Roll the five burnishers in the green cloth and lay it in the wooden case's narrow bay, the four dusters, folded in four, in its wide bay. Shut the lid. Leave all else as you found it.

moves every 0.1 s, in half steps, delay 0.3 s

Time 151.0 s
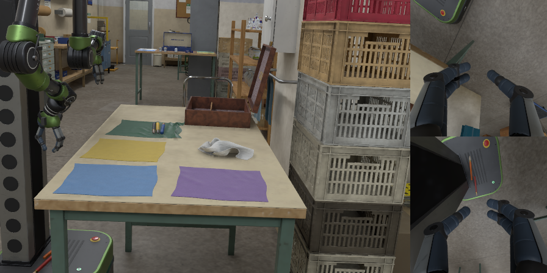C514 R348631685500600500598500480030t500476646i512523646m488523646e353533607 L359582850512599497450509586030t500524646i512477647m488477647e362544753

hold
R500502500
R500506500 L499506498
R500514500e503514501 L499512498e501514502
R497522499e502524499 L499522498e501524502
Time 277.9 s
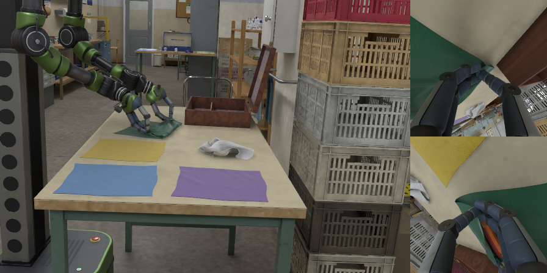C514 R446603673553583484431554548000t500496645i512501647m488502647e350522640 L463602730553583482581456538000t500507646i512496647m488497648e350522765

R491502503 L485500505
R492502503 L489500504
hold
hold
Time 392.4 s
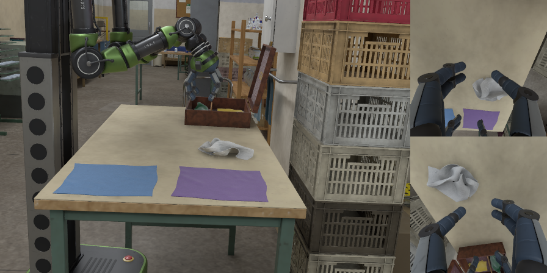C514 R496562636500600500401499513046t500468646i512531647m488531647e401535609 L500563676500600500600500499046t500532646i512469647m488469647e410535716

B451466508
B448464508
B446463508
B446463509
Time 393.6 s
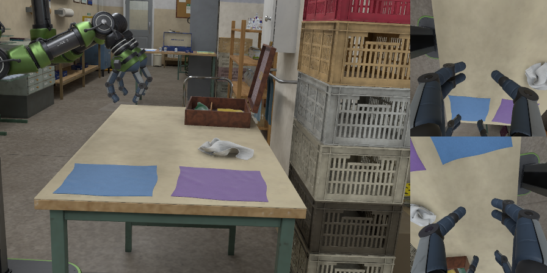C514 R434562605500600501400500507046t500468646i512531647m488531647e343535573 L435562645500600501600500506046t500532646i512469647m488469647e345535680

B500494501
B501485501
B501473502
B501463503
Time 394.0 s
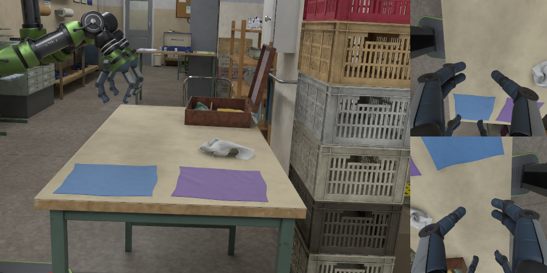C514 R431562603500600500400500506046t500468646i512531647m488531647e340535570 L432562643500600501600500506046t500532646i512469647m488469647e341535677

B500455504
B500448504
B501442505
B502439506
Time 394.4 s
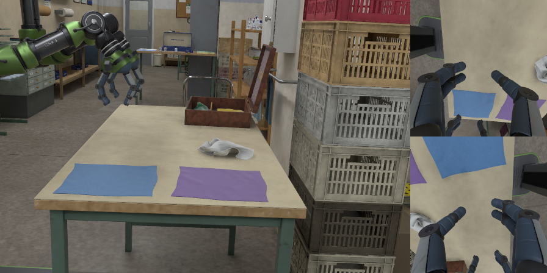C514 R432562589500600500400500506046t500468646i512531647m488531647e340535555 L432562629500600500600500507046t500532646i512469647m488469647e341535662

B502438506
B502438505
B502440505
B501443505
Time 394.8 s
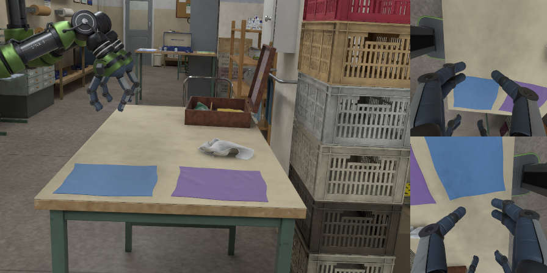C514 R433562564500600500400500504046t500468646i512531647m488531647e342535530 L432562604500600501600500509046t500532646i512469647m488469647e341535637

B501448504
B501455504
B501464503
B500473502
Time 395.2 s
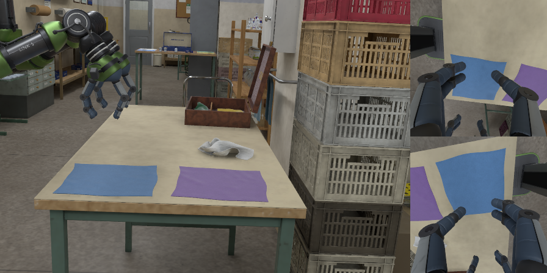C514 R434562540500600501400500502046t500468646i512531647m488531647e343535505 L433562580500600501599500510046t500532646i512469647m488469647e341535612

B500483501
hold
hold
hold
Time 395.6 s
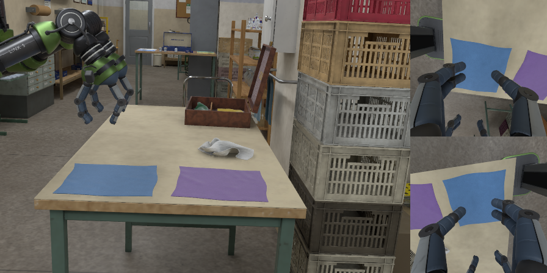C514 R435562528500600501400500502046t500468646i512531647m488531647e345535492 L434562568500600501599500511046t500532646i512469647m488469647e341535599

hold
hold
hold
R499510496 L498510494
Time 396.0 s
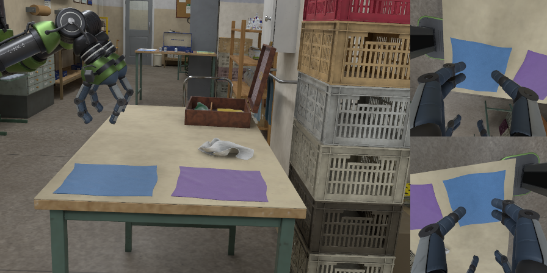C514 R435562530500600500400500502046t500468646i512531647m488531647e345535492 L433562570500600500599500511046t500532646i512469647m488469647e341535599

R500522500 L499522498
R501536502 L500536500
R501546502500498500500 L502546499
R503556501 L503554497500502500500
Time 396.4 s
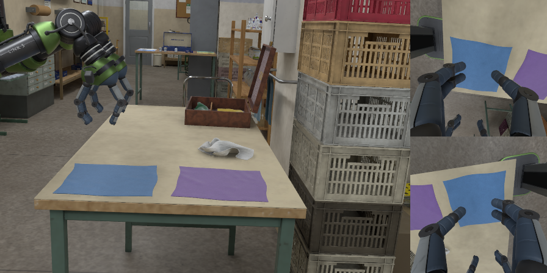C514 R435563529500600501400500502046t500468646i512531647m488531647e344535492 L433563569500600501599500511046t500532646i512469647m488469647e341535599

R504562501500498500500 L502562495
R504566499500498500500 L504568492
R504570499 L504572492
R504574501500498500500 L504574494500502500500
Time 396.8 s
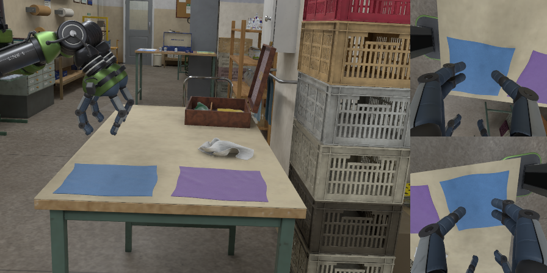C514 R435572529499600500400499501046t500468646i512531647m488531647e343535491 L434572568500600501599500510046t500532646i512469647m488469647e340535600

R504576501 L502574495
R504576501500498500500 L502574495
R504576501 L502574495
R504572499500496500500 L504572494
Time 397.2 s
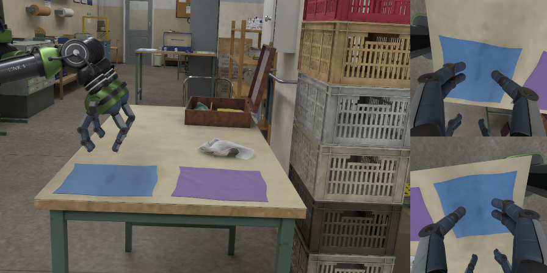C514 R437584529499600500400499500046t500468646i512531647m488531647e342535491 L435584567499600501600501509046t500532646i512469647m488469647e339535600

R504568499 L504568494498502501500m500501500
R502560499 L502560495
R503554501 L502554495
R503544501 L501544496
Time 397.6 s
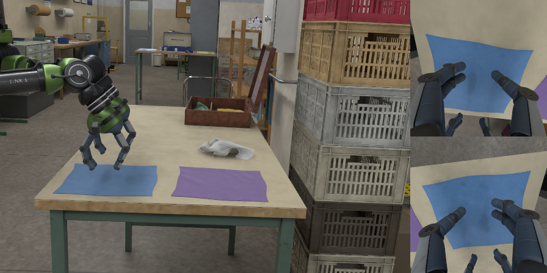C514 R438596529499600500400499498046t500468646i512531647m488531647e343535491 L436596566499600501600501509046t500532646i512469647m488469647e340535600

R500536500499498498500 L499536498
R500522500 L499522498
hold
R498504501
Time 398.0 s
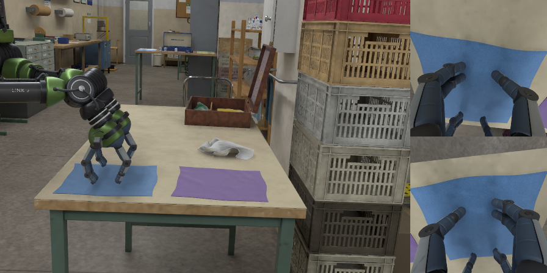C514 R438604529499600500400499498046t500468646i512531647m488531647e344535492 L437604566499600500600501508046t500532646i512469647m488470647e342535599

hold
hold
hold
hold
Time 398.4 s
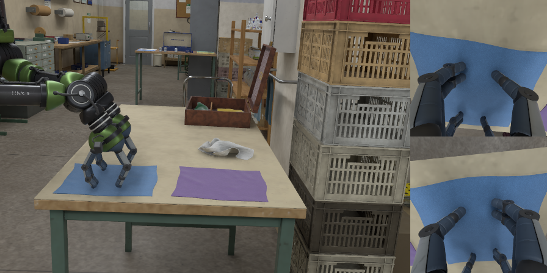C514 R438605529499600500400499497046t500468646i512531647m488531647e344535492 L437605566499600500600501508046t500532646i512469647m488470647e342535599

hold
R497500499 L498500501
R497504499 L498502501
R497506499 L498504501
R498508501
R498508501
hold
R498506501m500499500 L498502501
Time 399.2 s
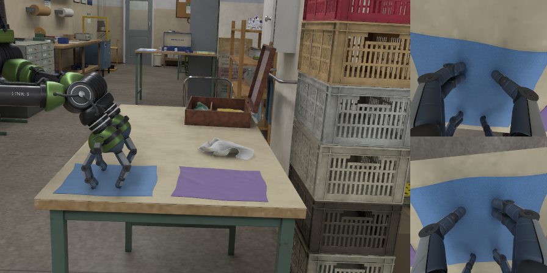C514 R438606529499600500400499497046t500468646i512531647m488531647e344535492 L437606566499600500600501508046t500532646i512469647m488470647e342535599

R498504501i500499500 L500504500t500499500
hold
Rt500501500
Li500501500
hold
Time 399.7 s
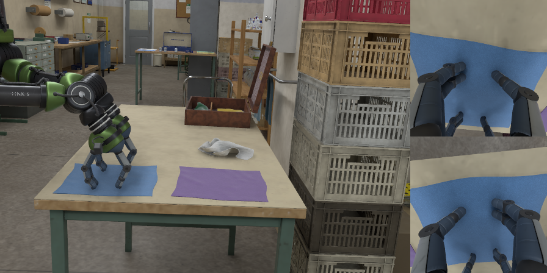C514 R438606529499600500400499497046t500468646i512531646m488531646e345535492 L437606566499600500600501508045t500531645i512469647m488470647e342535599

hold
Rt500505500i500495500m500495500 Lt500495500i500506500m500506500
hold
Rt500505500
Rt500505500i500495500m500495500 Lt500495500i500506500m500506500
Rt500505500 Lt500495500i500505500m500506500
Rt500505500i500496500m500496500 Lt500495500i500505500
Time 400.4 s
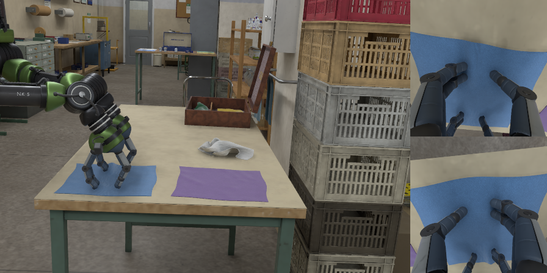C514 R438606529499600500400499497039t500472646i512527646m488528646e345535492 L437606566499600500600501508037t500528645i512474647m488474647e342535599

Rt500505500i500496500m500496500 Lt500495500i500505500m500506500
Rt500505500i500496500m500496500 Lt500495500i500505500m500506500
Rt500505500i500496500m500496500 Li500505500
Rt500505500i500496500m500496500 Lt500496500i500505500m500506500
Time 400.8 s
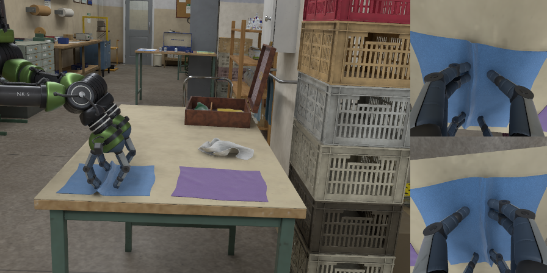C514 R439606529500600500400500497030t500476646i512523646m488523646e344535492 L437606566499600500600501508026t500523645i512479647m488480647e342535599

R496506499t500505500i500496501m500496501 Lt500496500i500505500m500505500
R496506499501500502500t500506499i500496500m500496500 Lt500496500i500505500m500505500
Rt500506500i500495500m500496500 Lt500496500i500505500m500505500
Rt500505500i500495500m500495500 Lt500496500i500505500m500505500
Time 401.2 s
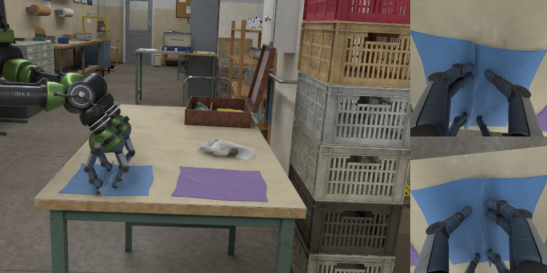C514 R439606529500600500400500497022t500480646i512519646m488519646e344535492 L437606566499600500600501508016t500518645i512485647m488486647e342535599

R497504499t500505500 Lt500496500i500505500m500505500
Rt500505500i500495500m500496500 Lt500496500i500505500m500505500
Rt500505500i500495500m500495500 Lt500496500i500505500m500506500
Rt500505500 Lt500495500i500506500m500506500
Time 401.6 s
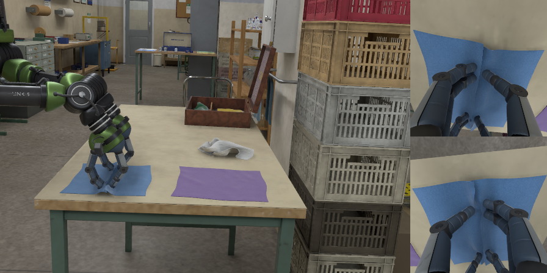C514 R439606529499600500400499497011t500486646i512514646m488514646e345535492 L437606566499600500600501508007t500514645i512490647m488491647e342535599

Rt500505500i500495500m500495500 Lt500499500i500506499m500501499
R497506499t500506500i500495500m500495500 L496504501i500507499
Rt500506500i500495500m500494500 Lt500496498i500504498m500505498
Rt500501499i500494499m500493499 Lt500492497i500505497m500508497
